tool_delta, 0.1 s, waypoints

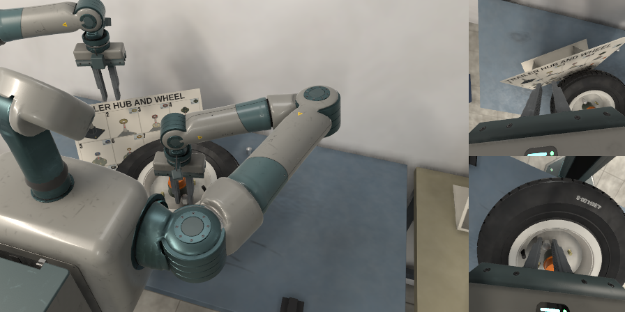R -136 928 724, 0 100 -1, -100 0 7, 25. L -364 763 986, 0 100 0, 100 0 6, 27. Base. Camera 1086, 0 72 69, 100 -1 0

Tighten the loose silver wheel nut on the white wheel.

R499495501500499426500 L500500501500500500500 B500501500
